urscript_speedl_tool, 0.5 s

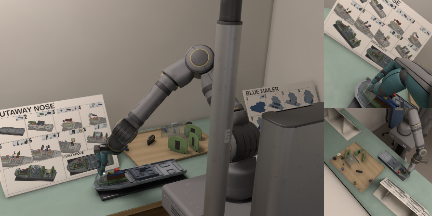R -199 620 1067, -20 98 -8, -44 -1 90, 0, tips 13 27 105, 14 43 105, 5 36 62. Base. Camera 710, 1 34 94, 100 -2 0

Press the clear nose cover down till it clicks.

speedl(in_tool([-0.004, 0.000, 0.018, 0.00, 0.00, 0.00]), a=5)
rq_move(255)
set_thumb([0.001, 0.013, -0.003])
set_index([0.001, -0.007, -0.003])
set_middle([0.000, 0.000, 0.000])
set_base([0.000, 0.000, 0.000])
